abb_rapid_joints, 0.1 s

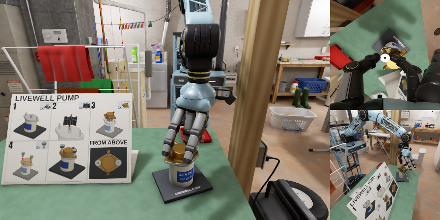R joints -2 51 4 66 -4 63 27, 902 68 1036, 0 0 -100, 94 -34 0, 24, tips 0 -25 176, 30 124 157, 0 23 178, -30 124 157. Torso joints 565. Base. Camera 1400 73 1316, -92 -18 -36, -19 98 -1
MoveAbsJ [-2.4,51.1,4.1,66.1,-3.5,63.1,26.5], vmax, fine, tool0;
g_MoveTo 23.8;
Set_thumb [0.0,-24.6,176.0];
Set_index [30.3,124.4,157.2];
Set_middle [0.0,22.5,178.3];
Set_ring [-30.3,124.4,156.9];
Set_torso [564.5];
Set_base [0.0,0.0,0.0];

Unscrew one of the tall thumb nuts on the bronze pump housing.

MoveAbsJ [-0.9,51.2,6.9,66.0,-6.0,63.2,15.2], vmax, fine, tool0;
g_MoveTo 7.5;
Set_thumb [0.0,-19.2,173.4];
Set_index [30.3,118.4,162.2];
Set_middle [0.0,12.5,174.2];
Set_ring [-30.3,118.4,161.9];
Set_base [-0.2,0.0,0.0];
